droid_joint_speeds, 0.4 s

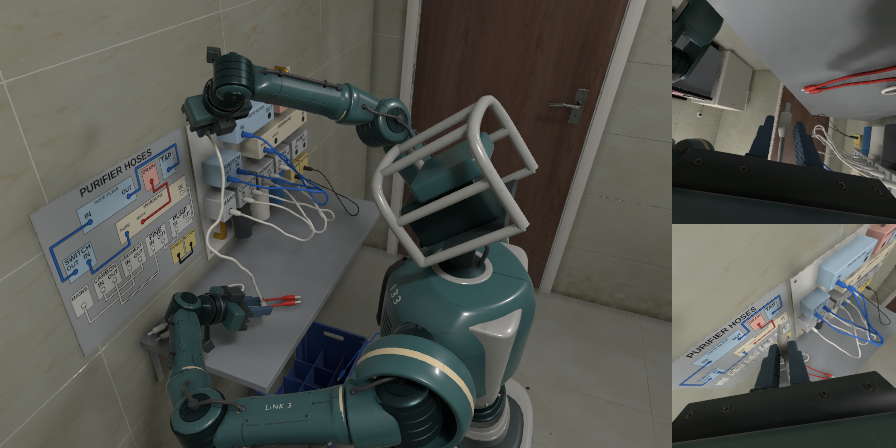R joints 145 -6 -118 44 104 -96 67, 558 -64 1369, 62 -39 -67, -52 -85 2, 13. L joints 76 23 -86 73 140 -67 95, 459 -49 950, -39 -79 -47, 89 -46 3, 28. Torso joints 371. Base. Camera -21 691 1763, 31 -77 -56, -93 -38 1

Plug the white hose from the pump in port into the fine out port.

[0.00, 0.00, 0.00, 0.00, 0.00, 0.00, 0.00, 1.00, 0.00, 0.00, 0.00, 0.00, 0.00, 0.00, 0.00, 1.00, 0.000, 0.000, 0.000, 0.000]
